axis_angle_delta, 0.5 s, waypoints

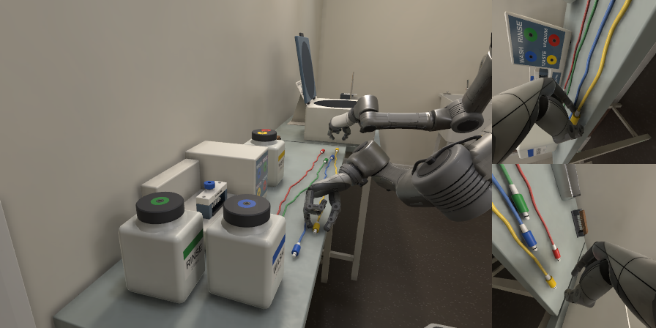R 523 -622 73, -4 -64 -76, 100 -6 0, 17, tips 15 28 134, 17 74 136, 7 47 80, -11 44 72. L 556 94 13, 4 66 -75, -100 5 -1, 15, tips 15 -28 134, 16 -72 135, 7 -47 80, -11 -43 72. Base. Camera 530 874 452, 26 -91 -33, -96 -28 0

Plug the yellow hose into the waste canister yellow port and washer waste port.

right position: 0.2 -0.4 -6.4; rotation: 0.49 -0.84 -0.23 0.4; gripper: 1.7; thumb: 0.0 0.0 0.0; index: 0.0 0.0 -0.1; middle: 0.0 0.0 0.0; ring: 0.0 0.0 -0.1
left position: 0.0 0.0 -0.4; rotation: -0.28 0.95 -0.16 0.7; gripper: 1.8; thumb: 0.0 0.0 0.0; index: 0.1 -0.5 0.1; middle: 0.0 0.0 0.0; ring: 0.0 0.0 0.0
base: 0.0 0.0 0.0
